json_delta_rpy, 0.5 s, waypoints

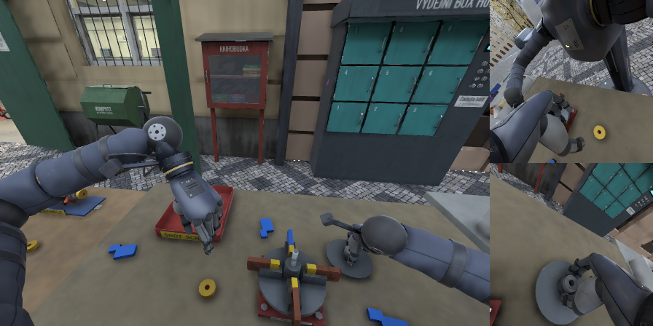R 573 -138 847, 0 0 -100, 98 -17 0, 30, tips 16 24 124, 25 71 126, 5 68 125, -10 43 56, -22 42 51. L 357 214 1014, 0 1 -100, 41 91 0, 35, tips 15 -12 124, 15 -81 125, 6 -43 74, -10 -40 66, -22 -39 59. Base. Camera 137 31 1342, 82 30 -48, 34 -94 0

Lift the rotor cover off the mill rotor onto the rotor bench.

{"right": {"position": {"x": -1.2, "y": 0.6, "z": -6.5}, "rotation": {"roll": 0.1, "pitch": -0.2, "yaw": 0.0}, "grip": 0.18, "thumb": {"thumb_x": 0.0, "thumb_y": 0.4, "thumb_z": 0.0}, "index": {"index_x": -0.1, "index_y": 0.0, "index_z": 0.0}, "middle": {"middle_x": 0.0, "middle_y": 0.0, "middle_z": -0.1}, "ring": {"ring_x": -0.1, "ring_y": 0.3, "ring_z": -0.2}, "little": {"little_x": 0.5, "little_y": -0.2, "little_z": 0.4}}, "left": {"position": {"x": -0.9, "y": 0.2, "z": 0.2}, "grip": 0.37, "thumb": {"thumb_x": 0.1, "thumb_y": 0.3, "thumb_z": 0.0}, "index": {"index_x": 0.0, "index_y": -0.6, "index_z": 0.0}, "middle": {"middle_x": 0.0, "middle_y": 0.0, "middle_z": 0.1}, "ring": {"ring_x": -0.3, "ring_y": 0.0, "ring_z": -0.2}, "little": {"little_x": 0.2, "little_y": 0.0, "little_z": 0.1}}, "base": {"forward": 0.1, "left": 0.0, "turn_left": 0.0}}
